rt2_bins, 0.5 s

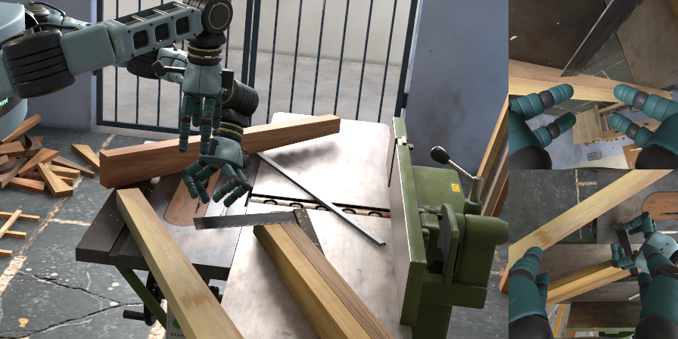R 529 -142 275, 0 0 -100, 0 100 0, 112, tips 19 -66 131, 19 66 131, -19 66 131, -19 -66 131. L 544 -71 100, -12 -55 -83, 85 -48 20, 38, tips 19 28 112, 19 -27 112, -19 -27 112, -19 27 112. Camera 744 -1552 818, -7 92 -39, 99 11 8

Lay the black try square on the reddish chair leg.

0 128 129 124 128 128 128 0 128 128 128 128 128 128 128 128 128 128 128 128 128 128 123 128 128 128 167 128 128 128 128 128 128 128 128 128 128 128 128
